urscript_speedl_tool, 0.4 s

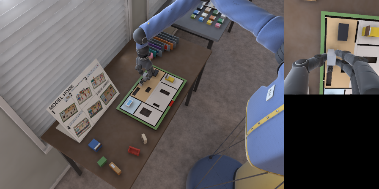R 30 1213 999, 8 100 4, 85 -5 -52, 18, tips 0 -22 176, 15 18 178, -15 19 178. Base. Camera 1285, 1 82 57, 100 -1 0

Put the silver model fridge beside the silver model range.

speedl(in_tool([-0.013, -0.001, 0.017, -0.01, -0.05, 0.00]), a=5)
rq_move(250)
set_thumb([0.000, 0.000, 0.000])
set_index([0.000, 0.000, 0.000])
set_middle([0.000, 0.000, 0.000])
set_base([0.000, 0.000, 0.000])
